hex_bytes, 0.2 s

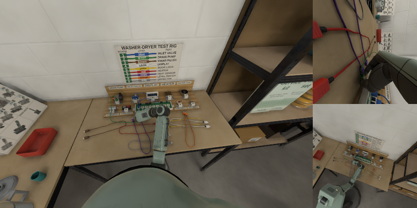R -130 680 522, -28 70 66, -93 -2 -38, 2, tips 19 42 148, 21 72 149, 8 54 76, -13 50 68. Base. Head -17 46. Camera 1516, 0 72 70, 100 0 0

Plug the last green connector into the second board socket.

800800800800800800FB97F37A78197F385A81A8017F781C8007FB81A800800800800800
